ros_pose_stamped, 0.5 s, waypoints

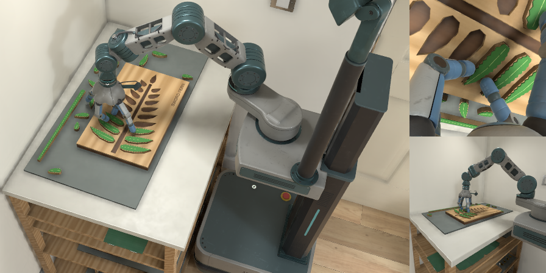R 632 104 52, -1 8 -100, 36 93 7, 18, tips 0 -19 156, 106 0 151, 0 18 157, -106 0 151. Base. Camera 91 1109 1491, 11 -58 -81, -95 -29 8
pose: {position: {x: 0.6322, y: 0.1043, z: 0.0520}, orientation: {x: -0.181, y: -0.983, z: -0.037, w: 0.009}}
gripper: {position: 0.0181}
thumb: {thumb_x: 0.0000, thumb_y: -0.0187, thumb_z: 0.1563}
index: {index_x: 0.1062, index_y: 0.0000, index_z: 0.1508}
middle: {middle_x: 0.0000, middle_y: 0.0184, middle_z: 0.1574}
ring: {ring_x: -0.1060, ring_y: 0.0000, ring_z: 0.1512}
base: {forward: 0.0000, left: 0.0000, turn_left: 0.000}

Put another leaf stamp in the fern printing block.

pose: {position: {x: 0.6322, y: 0.1041, z: 0.0643}, orientation: {x: -0.181, y: -0.983, z: -0.037, w: 0.010}}
gripper: {position: 0.0203}
thumb: {thumb_x: 0.0000, thumb_y: -0.0199, thumb_z: 0.1578}
index: {index_x: 0.1152, index_y: 0.0000, index_z: 0.1453}
middle: {middle_x: 0.0000, middle_y: 0.0190, middle_z: 0.1574}
ring: {ring_x: -0.1145, ring_y: 0.0000, ring_z: 0.1457}
